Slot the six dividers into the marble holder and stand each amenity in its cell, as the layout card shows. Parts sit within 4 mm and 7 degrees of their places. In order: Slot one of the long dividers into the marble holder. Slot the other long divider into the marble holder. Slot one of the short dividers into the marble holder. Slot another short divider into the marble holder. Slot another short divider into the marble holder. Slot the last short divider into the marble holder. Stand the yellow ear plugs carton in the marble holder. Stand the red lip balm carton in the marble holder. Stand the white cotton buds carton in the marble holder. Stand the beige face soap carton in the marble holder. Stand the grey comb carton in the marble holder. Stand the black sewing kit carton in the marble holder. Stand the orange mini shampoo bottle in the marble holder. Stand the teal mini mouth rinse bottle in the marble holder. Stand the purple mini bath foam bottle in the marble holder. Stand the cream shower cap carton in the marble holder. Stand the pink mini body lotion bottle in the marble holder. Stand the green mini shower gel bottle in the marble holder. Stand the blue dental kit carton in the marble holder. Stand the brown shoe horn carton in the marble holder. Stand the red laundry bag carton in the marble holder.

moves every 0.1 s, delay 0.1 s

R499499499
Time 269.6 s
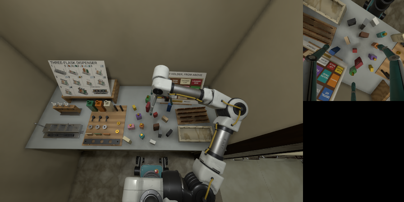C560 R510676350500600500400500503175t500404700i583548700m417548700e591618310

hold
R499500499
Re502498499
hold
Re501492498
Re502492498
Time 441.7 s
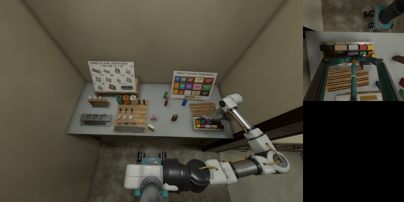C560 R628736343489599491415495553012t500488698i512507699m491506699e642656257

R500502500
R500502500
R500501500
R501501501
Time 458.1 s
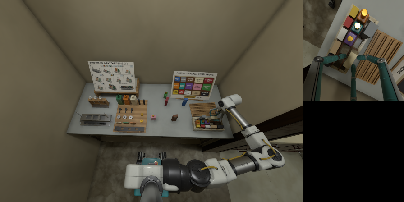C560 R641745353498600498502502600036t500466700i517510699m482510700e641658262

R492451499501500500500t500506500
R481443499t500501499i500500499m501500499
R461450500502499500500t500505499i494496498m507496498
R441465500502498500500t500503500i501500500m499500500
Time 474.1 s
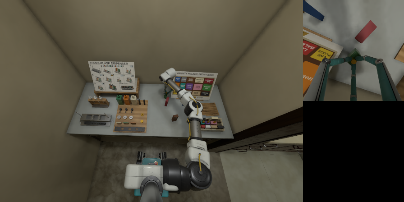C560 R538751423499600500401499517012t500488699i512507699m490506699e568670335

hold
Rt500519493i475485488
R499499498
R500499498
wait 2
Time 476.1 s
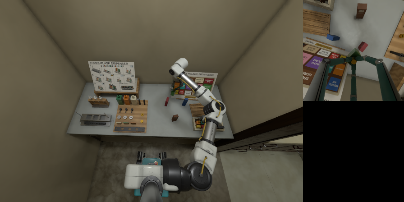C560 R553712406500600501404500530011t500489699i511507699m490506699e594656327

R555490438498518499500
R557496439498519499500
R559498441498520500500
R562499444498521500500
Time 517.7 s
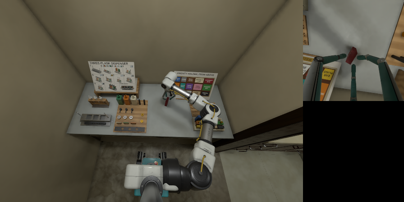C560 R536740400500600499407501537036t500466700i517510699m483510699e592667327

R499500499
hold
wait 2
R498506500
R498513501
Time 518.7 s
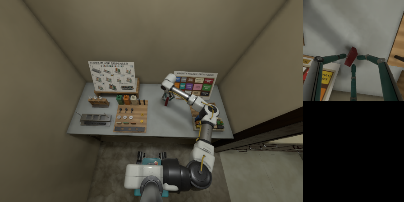C560 R536746401500600500407500538036t500466700i517510699m483510699e591670327

hold
hold
hold
Rt500509500i495497501m505497501
hold
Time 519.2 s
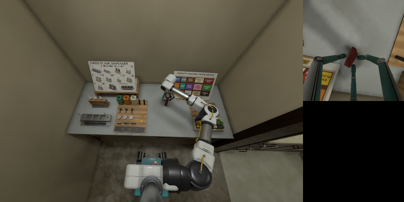C560 R536746401500600500407500538036t500467700i517510699m483510700e591670327

Ri494496501m506496501
Rt500503500i492496499m508495499
Rt500504499i492495499m508494498
Rt500506498i491494498m509493497
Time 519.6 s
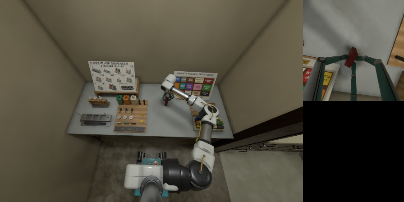C560 R536746401500600500407500538020t500473700i509506701m491506701e591670327

Rt500509497i491493497m509492496
Rt500511497i491491496m509491496
Rt500512498i493490496m508490496
Ri494490496m508489496
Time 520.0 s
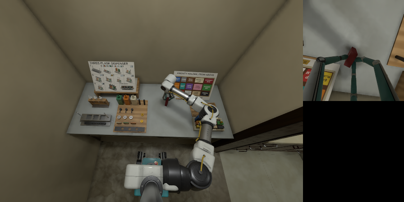C560 R536746401500600500407500538015t500473700i505505700m494505700e591670327

hold
hold
R500489499
R504478498
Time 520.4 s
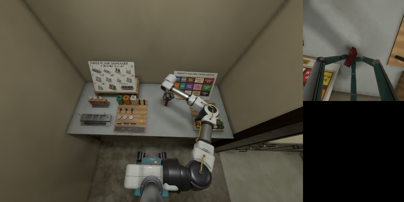C560 R536746401500600500407500538014t500472700i506503700m495503700e591670327

R517464495501501500500
R534457490500502500500e530480486
R553460486500506500500e541480478
R566468483500511500500e546483472
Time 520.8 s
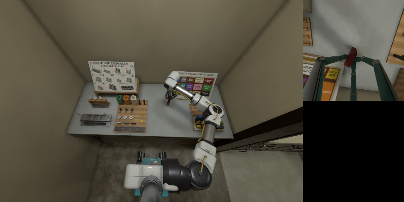C560 R543735399500600501408500539014t500472700i506503700m495503700e596666325

R574479481499515500500e547490466
R577486480499517500500e544493465
R578492480499519500500e541495463
R579496480499520500500e538496462
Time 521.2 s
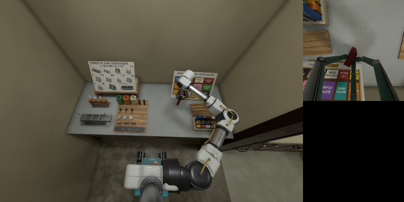C560 R567729394500600500416500554014t500472700i506503700m495503700e611661315

R579498480499522499500
R579498480499522499500
R579498480499523499500
R579498480500523499500
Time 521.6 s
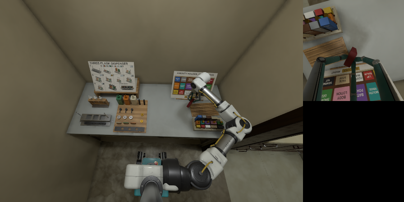C560 R594728388500600499432500573014t500472700i506503700m495503700e623660302

R578498479500524499500
R578498479500524499500e519494469
R578498478500524499500
R578498477500523499500
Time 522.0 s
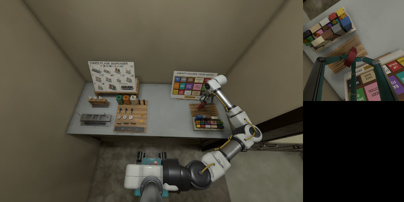C560 R620728381500600499454501589014t500472700i506503700m495503700e630659291

R578498475500522499500
R577498474500522500500
R575498471500521500500
R570498468500519499500
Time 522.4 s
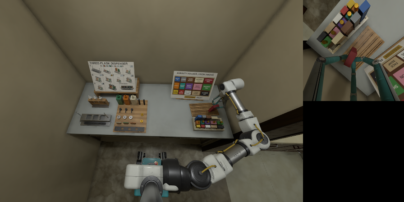C560 R646728374500600499478501598014t500472700i506503700m495503700e635658283

R552498465499515499500
R531499463499512499500
R504500462500510499500
R485501462500509499500
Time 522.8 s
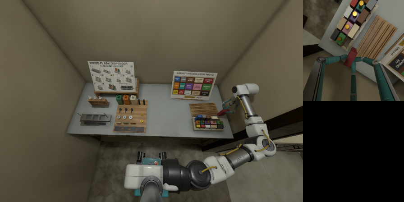C560 R662728362500600498496502600014t500472700i506503700m495503700e637657275

R478504469500507500500
R481507478
R488507488
hold
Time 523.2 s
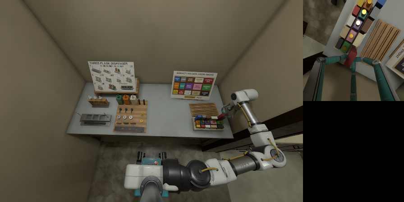C560 R657730353500600499503501600014t500472700i506503700m495503700e641656264

hold
hold
R499498499
hold
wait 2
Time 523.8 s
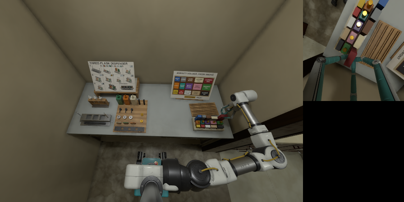C560 R657731353500600498503502600014t500472700i506503700m495503700e641656262

hold
R498497499
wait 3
R499501500500502499500
R499504501500503499500
R497506500
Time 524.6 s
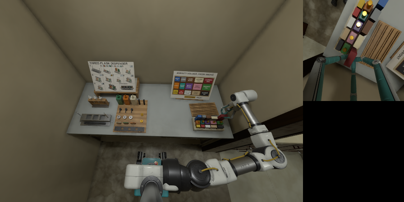C560 R656731353500600498504502600014t500472700i506503700m495503700e641656262

R496506498
R495505496
R496505496
R497506497
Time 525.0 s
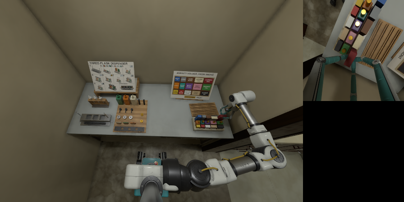C560 R656733353500600498506502600014t500472700i506503700m495503700e641656262

R499508499
R500511499
R500515500
R500516500
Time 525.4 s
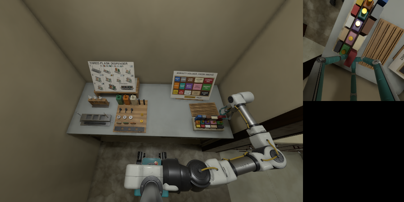C560 R656736352500600498506502600014t500472700i506503700m495503700e641657262

R499516500e499501506
R499510499
hold
hold
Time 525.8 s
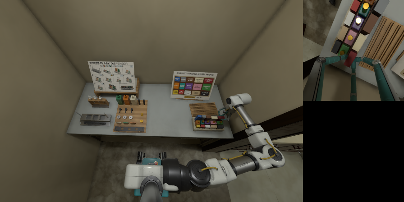C560 R656742353500600498506502600014t500472700i506503700m495503700e641657263

hold
hold
Rt500491500i505503499m495503499
Rt500492500
Rt500492500i505503499m495503499
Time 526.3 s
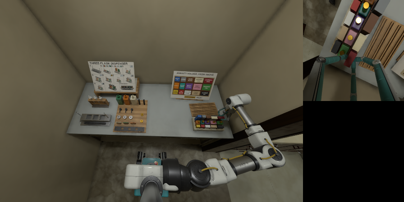C560 R656742353500600498506502600016t500470700i506503699m494503699e641657263

Ri507504500m493504500
Rt500501500i507504501m492504501
Rt500503499
hold
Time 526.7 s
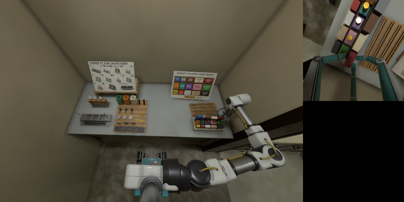C560 R656743353500600498506502600034t500463700i515508699m485509699e641657263

hold
Rt500501500
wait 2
R499486499t500501500i511507500m489506500
R498471499t500495500i516510500m484509500
R497449499t500489500i518511500m482510500
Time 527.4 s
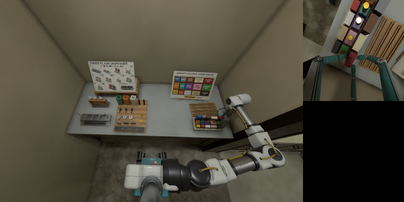C560 R656742353500600498506502600040t500467699i520511700m480511700e641657263

R493435496t500485500i516509500m485509500
R481429490t500484500i515508500m485509500
R466434482500499500500t500484500i515508500m485509500
R450448473500498500500t500484500i515508500m485509500
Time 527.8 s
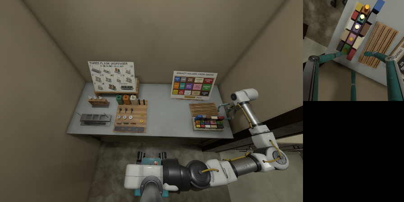C560 R654724352500600499506501600086t500450699i543525700m457524700e641654261

R438462467t500484500i515509500m486508500
R433472464500498500500t500484500i514509500m486508500
R433479465t500484500i514508500m486508500
R444484471500499501500t500484500i514508500m486508500
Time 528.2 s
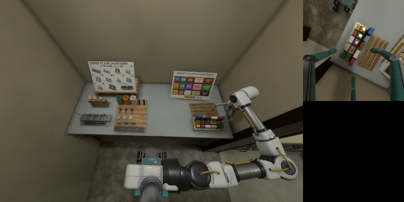C560 R636709343501600500504500600132t500428700i563536700m438536700e643651252

R458489478t500484500i514508499m486508499
R476494487t500488500i511506499m489507499
R488497493
Rt500498500
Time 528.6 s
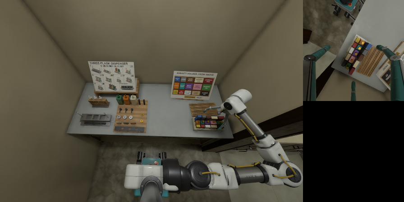C560 R621705335501600500503500600175t500406700i581547699m419547699e643650248

hold
hold
hold
hold
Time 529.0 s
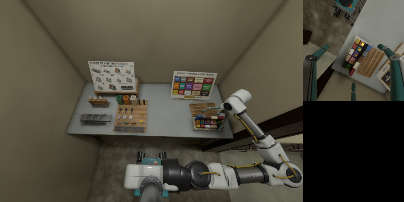C560 R620705334501600500503500600175t500404700i583548699m417548699e643649247

hold
hold
hold
hold
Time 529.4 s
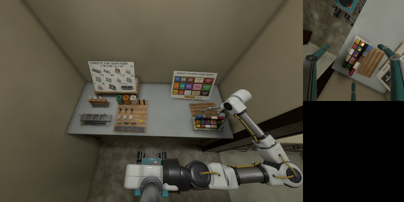C560 R620705334500600500503500600175t500404700i583548699m417548699e643649247

done
